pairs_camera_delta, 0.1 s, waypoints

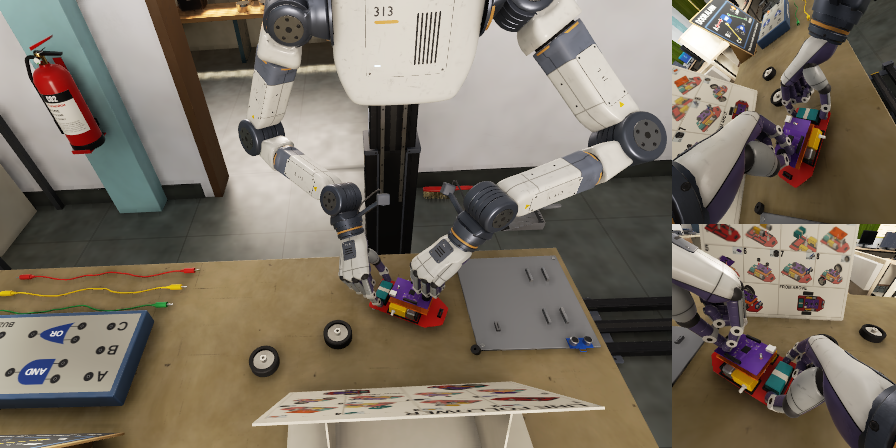R 102 146 912, 56 70 44, -28 66 -69, 33, tips 21 15 124, 16 83 125, 6 44 73, -10 40 65, -22 40 58. L 190 132 854, 9 71 70, 92 -33 21, 0, tips 11 -44 123, 23 -50 123, 6 -45 70, -10 -41 62, -22 -40 56. Base. Camera 771, -7 -71 -70

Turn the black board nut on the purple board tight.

R: position x=+1 y=+5 z=+8 rotation rx=+1.5 ry=-0.8 rz=+0.6 grip=-1 thumb thumb_x=-6 thumb_y=+0 thumb_z=+0 index index_x=+0 index_y=-4 index_z=+0 middle middle_x=+0 middle_y=+0 middle_z=-1 ring ring_x=+0 ring_y=+0 ring_z=+0 little little_x=+0 little_y=+0 little_z=+0 | L: position x=-1 y=+2 z=+0 rotation rx=+0.4 ry=-0.4 rz=+0.3 thumb thumb_x=-11 thumb_y=+8 thumb_z=+0 index index_x=+6 index_y=-10 index_z=+2 middle middle_x=+0 middle_y=+0 middle_z=+0 ring ring_x=+0 ring_y=+0 ring_z=-1 little little_x=+1 little_y=+0 little_z=-1 | base forward=+0 left=+1 turn_left=+0.0
